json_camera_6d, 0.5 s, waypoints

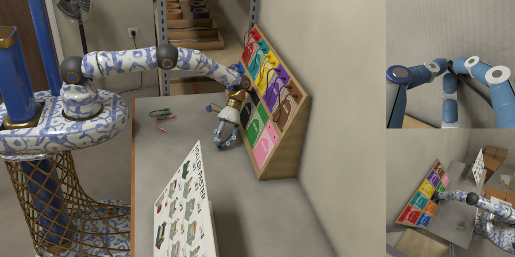R 108 58 1551, -33 94 3, 44 13 89, 9, tips 0 -13 147, 11 5 147, -11 6 147. Base. Camera 963, -1 -82 -57
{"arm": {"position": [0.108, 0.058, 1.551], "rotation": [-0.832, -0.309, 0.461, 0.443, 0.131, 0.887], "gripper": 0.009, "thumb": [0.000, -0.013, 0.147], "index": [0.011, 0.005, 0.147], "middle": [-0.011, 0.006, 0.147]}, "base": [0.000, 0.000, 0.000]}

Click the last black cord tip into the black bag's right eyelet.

{"arm": {"position": [0.108, 0.043, 1.542], "rotation": [-0.833, -0.307, 0.460, 0.443, 0.128, 0.887], "gripper": 0.000, "thumb": [0.000, -0.012, 0.146], "index": [0.000, 0.001, 0.143], "middle": [-0.001, 0.001, 0.143]}, "base": [0.000, 0.000, 0.000]}
